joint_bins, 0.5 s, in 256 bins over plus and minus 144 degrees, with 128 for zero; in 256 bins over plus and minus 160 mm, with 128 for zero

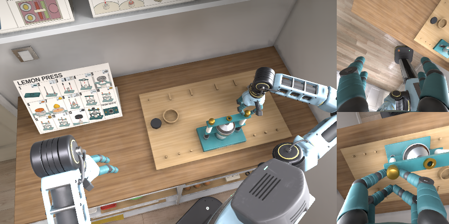R joints 61 107 -52 132 -77 92 158, 309 -388 1088, 0 0 -100, 64 77 0, 18, tips 19 -17 130, 19 17 131, -19 5 125, -19 -5 125. L joints 160 35 -129 74 -42 115 -60, 412 260 1386, 0 0 -100, 0 -100 0, 112, tips 19 66 131, 19 -66 131, -19 -66 131, -19 66 131. Torso joints 757. Base. Camera 173 210 2047, 33 -32 -89, -69 -72 0

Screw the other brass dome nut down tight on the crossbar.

128 128 129 127 129 129 128 69 127 96 144 130 171 160 128 160 151 128 95 151 128 128 128 128 128 128 128 255 128 128 128 128 128 128 128 128 128 128 128 128 128 128 128 128
